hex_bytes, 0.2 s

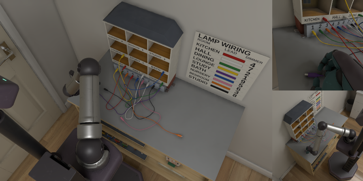R -351 1312 856, -11 87 49, 97 0 23, 9, tips 17 30 106, 18 64 108, 7 43 74, -10 40 66, -21 39 59. Base. Camera 1327, -4 85 52, 100 5 0

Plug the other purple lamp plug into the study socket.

7EC80B893800800800E68800800800800800800800800800800800800800800800800800800
